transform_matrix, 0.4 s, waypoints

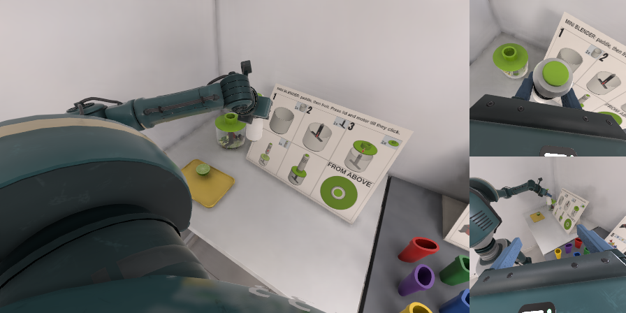R 357 -289 429, 18 94 -29, 98 -16 6, 110. L 510 433 246, 69 32 -65, 43 -90 0, 47. Base. Head 48 43. Camera 85 62 583, 49 54 -68, 74 -67 0
right matrix: -0.007 0.985 0.175 0.357 0.301 -0.165 0.939 -0.289 0.954 0.060 -0.295 0.429; gripper: 0.110
left matrix: 0.584 0.426 0.691 0.510 0.279 -0.905 0.322 0.433 0.762 0.004 -0.647 0.246; gripper: 0.047
base: 0.000 0.000 0.000
head: 0.833 0.745

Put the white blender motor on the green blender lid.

right matrix: -0.007 0.985 0.175 0.357 0.301 -0.165 0.939 -0.289 0.954 0.059 -0.295 0.429
left matrix: 0.511 0.609 0.607 0.554 0.397 -0.794 0.461 0.572 0.762 0.005 -0.647 0.248; gripper: 0.037
